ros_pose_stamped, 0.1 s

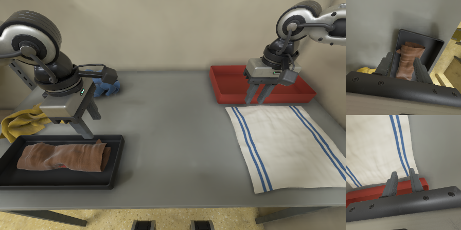R 452 -250 111, 0 0 -100, 0 100 0, 28. L 348 206 119, 0 1 -100, -100 -2 0, 50. Base. Head 0 49. Camera 118 0 417, 66 0 -75, 0 -100 0
right_pose: {position: {x: 0.4520, y: -0.2502, z: 0.1111}, orientation: {x: -0.001, y: 1.000, z: -0.001, w: 0.001}}
right_gripper: {position: 0.0277}
left_pose: {position: {x: 0.3480, y: 0.2059, z: 0.1188}, orientation: {x: -0.714, y: 0.700, z: 0.002, w: 0.002}}
left_gripper: {position: 0.0505}
base: {forward: 0.0000, left: 0.0000, turn_left: 0.000}
head: {pan: -0.001, tilt: 0.850}

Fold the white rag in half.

right_pose: {position: {x: 0.4519, y: -0.2500, z: 0.1115}, orientation: {x: -0.001, y: 1.000, z: -0.001, w: 0.001}}
left_pose: {position: {x: 0.3513, y: 0.1991, z: 0.1213}, orientation: {x: -0.714, y: 0.700, z: 0.000, w: 0.001}}
base: {forward: 0.0003, left: 0.0000, turn_left: 0.000}
head: {pan: -0.001, tilt: 0.853}
